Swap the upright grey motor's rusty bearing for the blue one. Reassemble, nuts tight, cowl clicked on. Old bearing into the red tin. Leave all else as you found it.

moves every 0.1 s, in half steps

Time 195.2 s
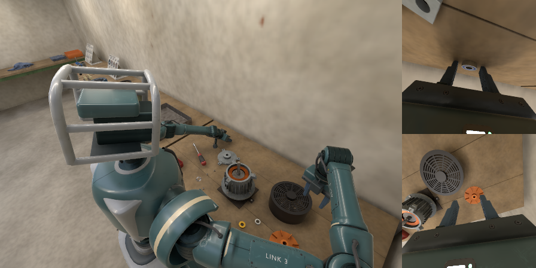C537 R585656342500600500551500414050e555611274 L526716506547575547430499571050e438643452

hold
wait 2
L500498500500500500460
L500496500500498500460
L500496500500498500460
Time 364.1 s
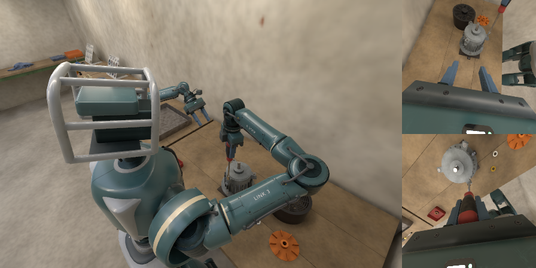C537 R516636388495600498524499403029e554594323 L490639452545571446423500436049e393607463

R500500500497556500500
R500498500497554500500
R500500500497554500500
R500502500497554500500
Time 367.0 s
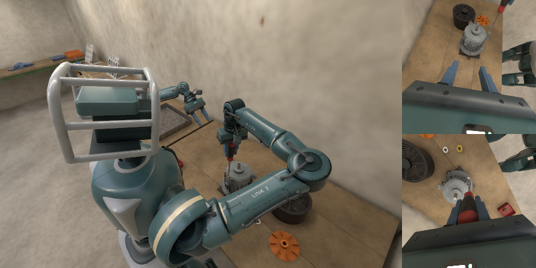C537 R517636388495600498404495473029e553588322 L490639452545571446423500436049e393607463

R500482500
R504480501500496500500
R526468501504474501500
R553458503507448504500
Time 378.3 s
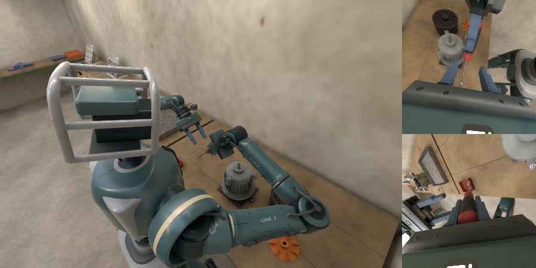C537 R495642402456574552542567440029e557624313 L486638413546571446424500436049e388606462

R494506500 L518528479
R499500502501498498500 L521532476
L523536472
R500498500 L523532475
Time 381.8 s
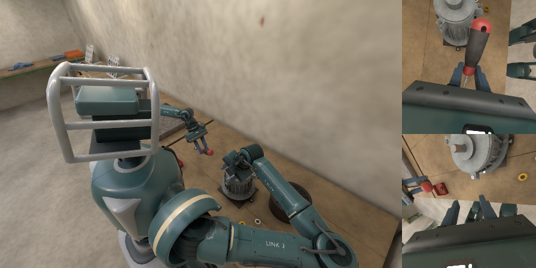C537 R512654377469587538556549433046e558622288 L486667426532586462417506445027e396610464

R537618432472500477500 L472582605534516518500
R536616436472500477500 L472582605534516518500
R534618437472500477500 L472584605531516519500
R533618439474500478500 L473586600530514520500
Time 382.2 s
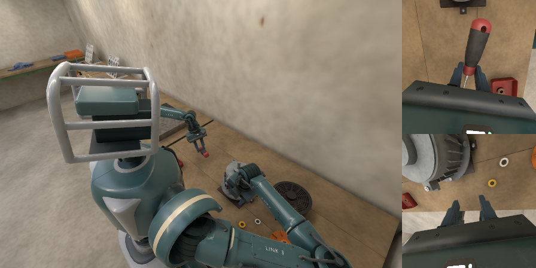C537 R520682361486597517563522426046e556628283 L479687451514597482409505458027e398613464

R533620442476500479500 L474590596529514519500e531512503
R528616451477502481500 L478592586527514518500
R522608461480500483500e494528513 L482598571524512515500
R513584475486500488500e496522515 L488592545517508511500
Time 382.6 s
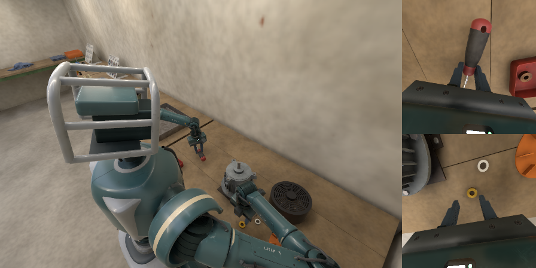C537 R525705352498600502565502424046e554634282 L474707467501600498406500467027e406617464

R506546490492500494500e497516510 L496572520
R500520497 L502544504
R500510500 L500524500
R500508500 L501510498
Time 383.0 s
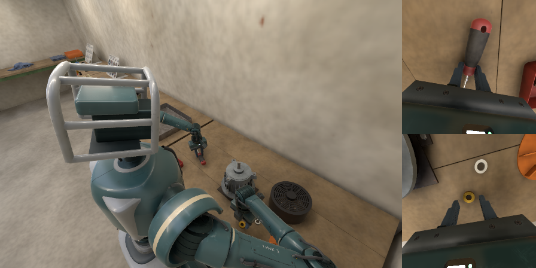C537 R526710351500600500564500424046e553637283 L474715468500600500405500468027e410621464

R500504500
hold
L500500500
hold
L500502500
L500506500
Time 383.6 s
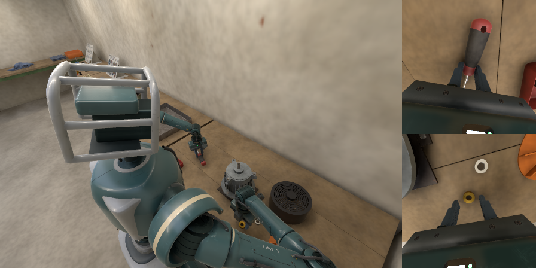C537 R526710351500600500564500424046e553637283 L474716468500600500405500468027e410621464

L500510500
L500500500
hold
hold
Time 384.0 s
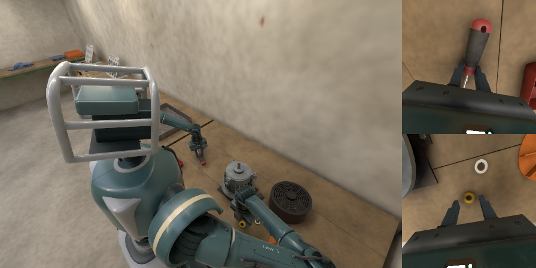C537 R526710351500600500564500424046e553637283 L474716468500600500405500468027e410621464

hold
hold
hold
R500508500e500512500 Le497508500
R500518500
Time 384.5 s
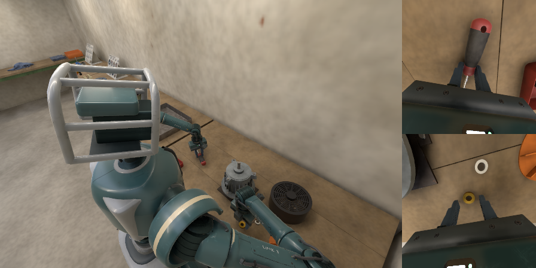C537 R526711351500600500564500424046e553638283 L474716468500600500405500468027e410622464

R500522500
R500520503
R499518502
R498512499
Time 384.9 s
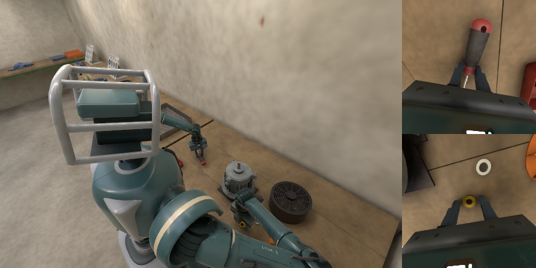C537 R526715351500600500564500424046e553640284 L474716468500600500405500468027e409622464

hold
R500502500
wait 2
R500500500500500500460 L501500498500500500524
R500500500500500500460
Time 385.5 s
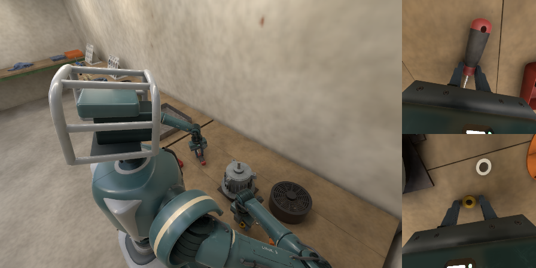C537 R526716351500600500564500424046e553640284 L474716468500600500405500468027e409622464

R500500500500500500460 L500500500
R500500500500500500465
hold
hold
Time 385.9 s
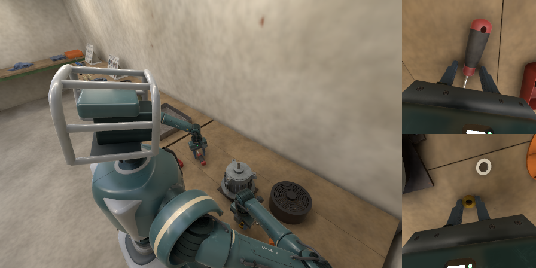C537 R526716351500600500564500424029e553640284 L474716468500600500405500468051e409622464

R500498500 L500494500
R500488500 L500466500
R500472500 L500438500500506500500
R502436501 L500436500502526501500
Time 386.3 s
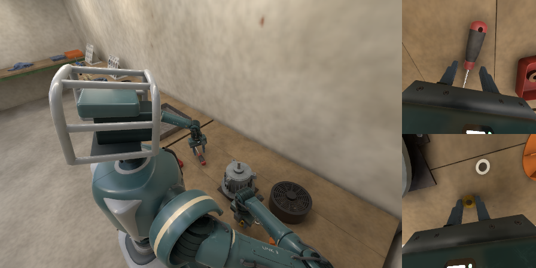C537 R526713351500600500564500424029e553639284 L474709468500600500405500469051e407620464

R500404506 L500450500502550501500
R501384514 L501460498500568500500
R500380521 L503458500500576500500
R500380534 L504458498502582501500
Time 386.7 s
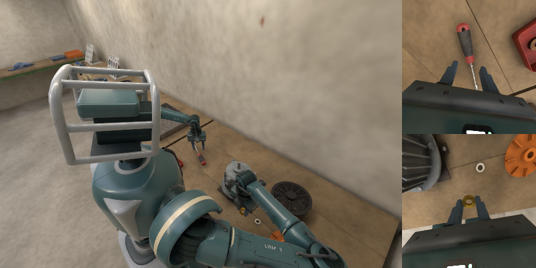C537 R526688355500600500564500423029e556631285 L475698468500600500402500520051e405616465

R503384547 L505456497503588500500e499476502
R504390561 L505458497503592500500
R502400575 L504458498500596500500
R503414589 L504460498502602501500
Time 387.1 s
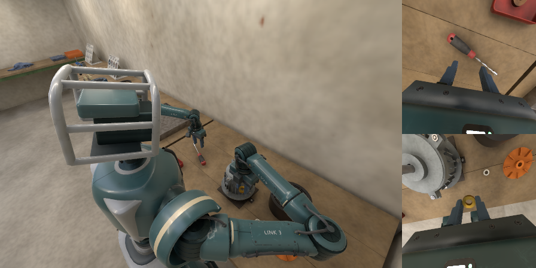C537 R526666368500600500564500423029e559623299 L476690467500600500435500576051e404612465

R503430602e496460604 L507458498502606501500
R504450613 L508458496502608501500
R504468616 L508458496500610500500
R504490600 L508458496500610500500e498482499
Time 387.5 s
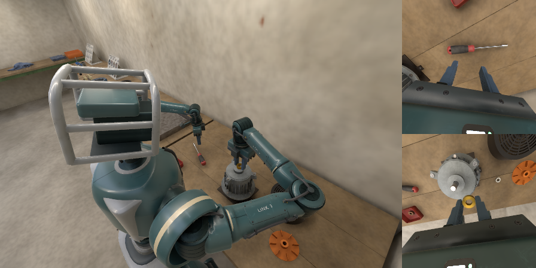C537 R527656388500600499564499423029e557616321 L477682467500600500498500600051e404609465

R505506578 L508458496502610501500e506480500
R504514542503500500500 L508458496503610500500e506484500
R503514515 L508458496501610498500e506486500
R502516501 L508460496502610501500
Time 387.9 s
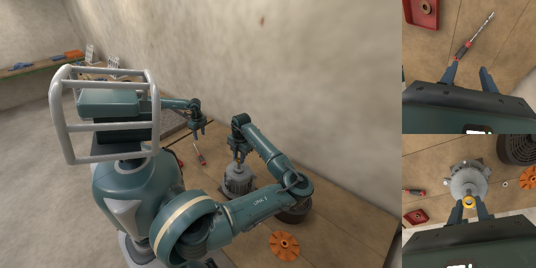C537 R528658399500600500564500423029e554616329 L479672466500600500576500565051e405606464

R501512498 L510456498502608501500
R500508500 L508458496502604501500
L505458497500600500500
L505460497500596500500
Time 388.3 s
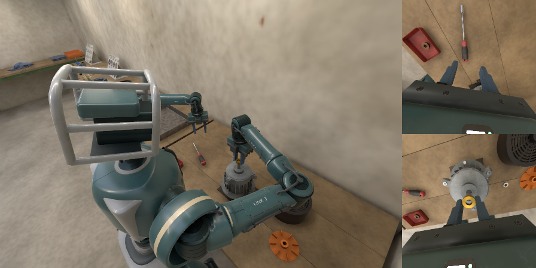C537 R528660399500600500564500423029e554617329 L481663466500600500600500496051e406604464

L507464498502592501500e507482498
L507472498503586500500
L504476498501580498500
L501482498500572500500
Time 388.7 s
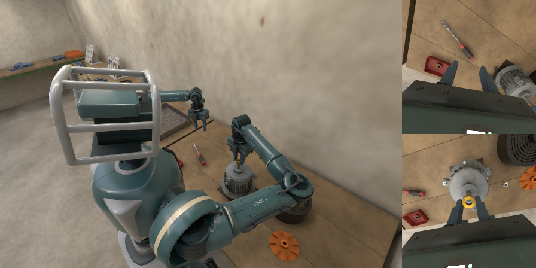C537 R528660399500600500564500423029e554617329 L482658465501600500584499446051e406601464

L500488500502562501500
L503494500502538501500
L501498498500516500500
L500500500
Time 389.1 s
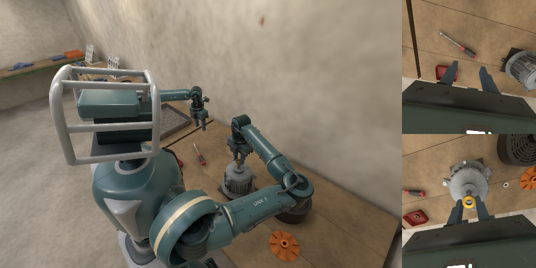C537 R528660399500600500564500423029e554617329 L482656465500600500564500423051e407601464

hold
hold
R503504500
R503510500
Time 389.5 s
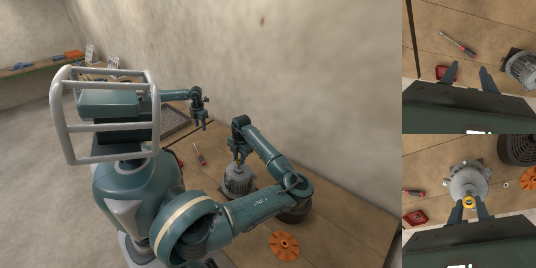C537 R528660399500600500564500423029e554617329 L482656465500600500564500423051e407601464

R502512501
R500512500
R500510500
R500510500
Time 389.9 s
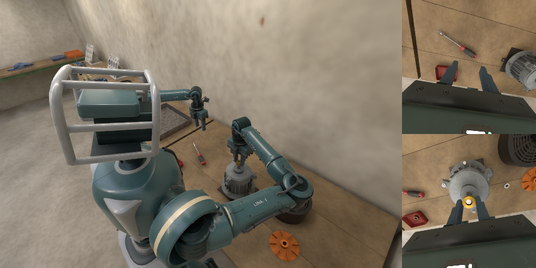C537 R528663399500600500564500423029e554619329 L482656465500600500564500423051e407601464

R500506500
hold
hold
R500514500
R500528500
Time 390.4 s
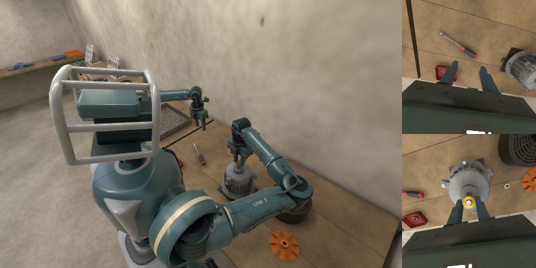C537 R528664399500600500564500423029e554619329 L482656465500600500564500423051e407601464

R500536500
R498532499
R500524500
R500514500
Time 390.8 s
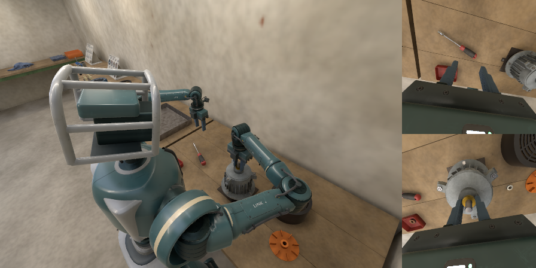C537 R528671399500600500564500423029e553623328 L482656465500600500564500423051e407601464

hold
R500502500
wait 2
R500502500500500500510
hold
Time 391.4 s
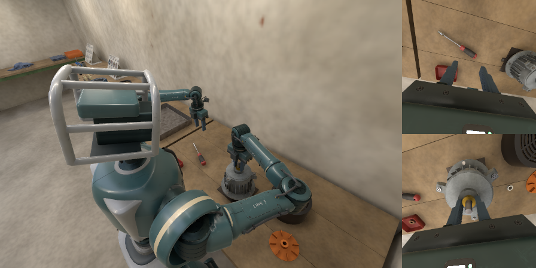C537 R528671399500600500564500423034e553623328 L482656465500600500564500423051e407601464

hold
hold
R498492499
R500476500
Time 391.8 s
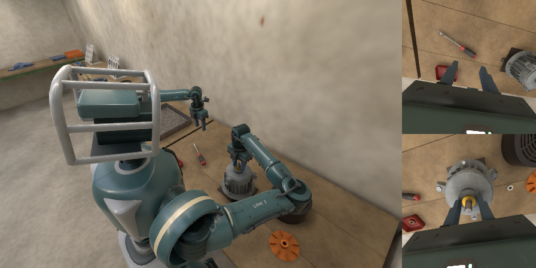C537 R528670399500600500564500423039e553623328 L482656465500600500564500423051e407601464

R500458500
R500446500
R505442491
R513446475
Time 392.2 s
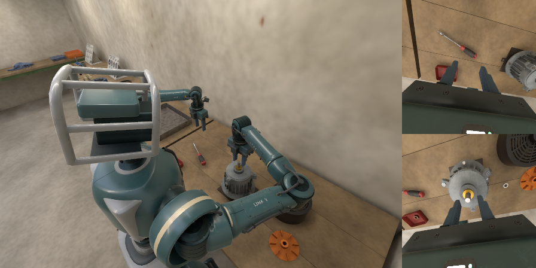C537 R528661398500600500564500423039e554618328 L482656465500600500564500423051e407601464

R528466448
R544498420
R554528399
R556548393
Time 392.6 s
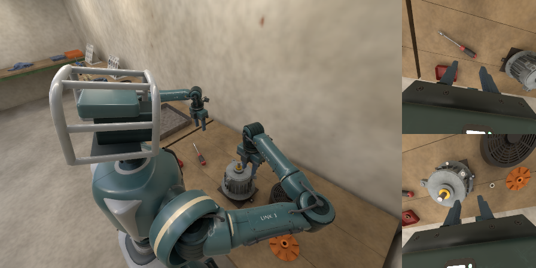C537 R538660380500600500564500423039e558618312 L482656465500600500564500423051e407601464

R554558396
R553564400
R551566402
R551570405
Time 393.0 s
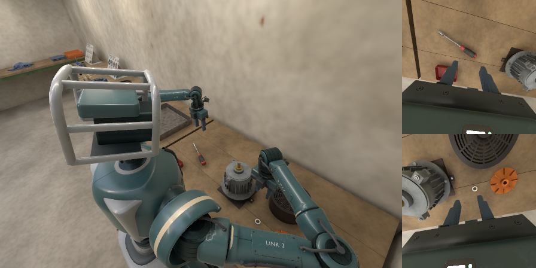C537 R547672362499600500564501424039e558622288 L482656465500600500564500423051e407601464

R550574406
R549576408
R549578408498500499500
R546582411
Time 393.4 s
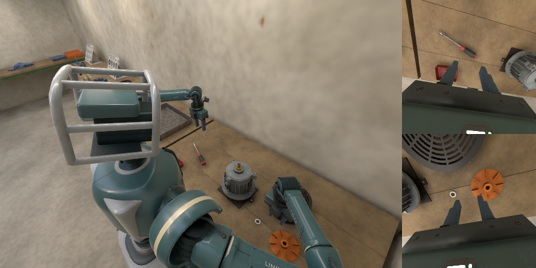C537 R559690340499600500564500424039e552624268 L482656465500600500564500423051e407601464

R541582420
R534582435
R523566457
R511538481
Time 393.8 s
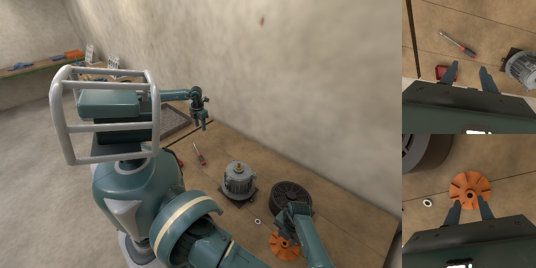C537 R565705328499600500564500424039e548625260 L482656465500600500564500423051e407601464

R503516497501500498500
R499510502
R499510502
hold
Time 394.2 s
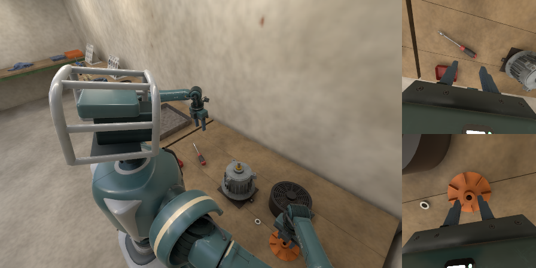C537 R565707329500600500565500424039e547626260 L482656465500600500564500423051e407601464

hold
hold
R500510500
R502520501
R500528500
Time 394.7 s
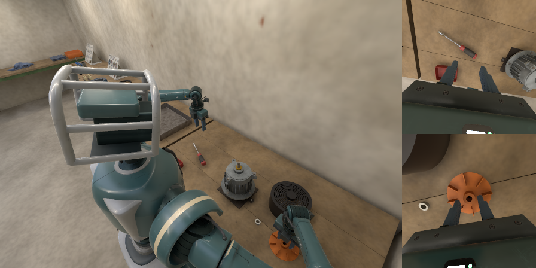C537 R565709329500600500564500424039e548627260 L482656465500600500564500423051e407601464

R500526500e505502510
R500520500
R502512501
hold
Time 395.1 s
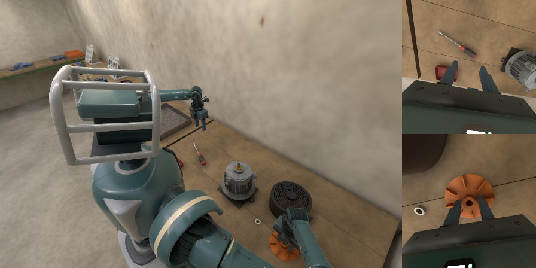C537 R565713329500600500564500424039e548627262 L482656465500600500564500423051e407601464

hold
hold
R500500500500500500461
hold
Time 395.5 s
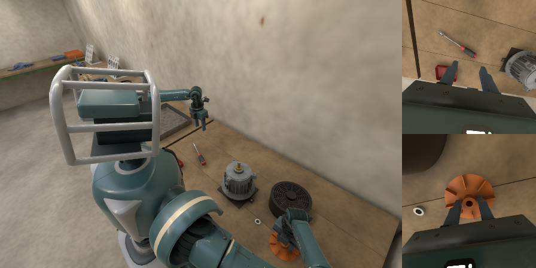C537 R565714329500600500565500424034e548628262 L482656465500600500564500423051e407601464

hold
hold
R500494500
R500482500
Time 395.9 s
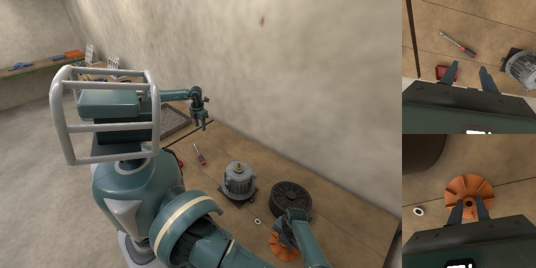C537 R565713329500600500564500424029e548627262 L482656465500600500564500423051e407601464

R498452506
R490416518
R482390537
R471386556
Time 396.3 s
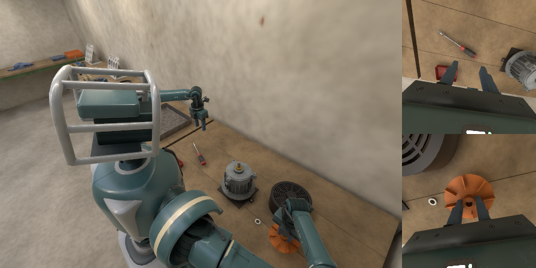C537 R563698332500600500564500423029e548624261 L482656465500600500564500423051e407601464

R462392573
R456400583
R452410591
R451416595
